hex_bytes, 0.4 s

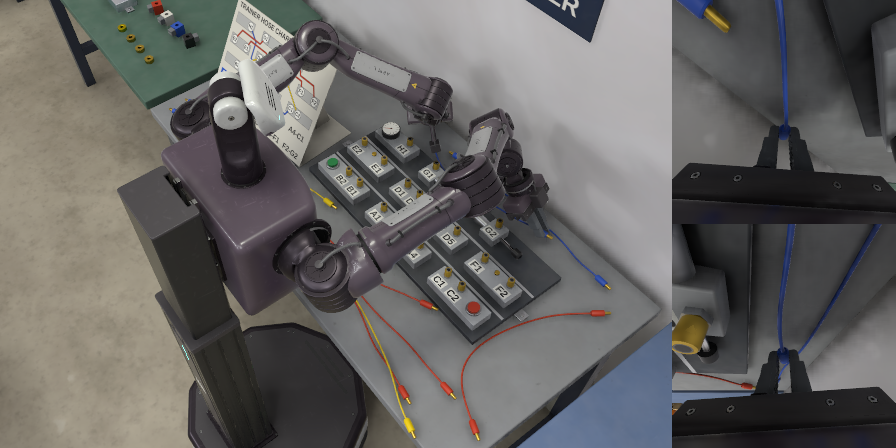R 422 1294 928, 46 82 -34, 60 -1 80, 12. L 197 1297 1301, 10 76 64, -99 11 3, 12. Base. Camera 1333, -3 80 59, 100 4 0

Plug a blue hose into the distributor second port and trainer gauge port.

7ED7316BA7F3A8484BFFA75D80372E81297F49EFFF800800800
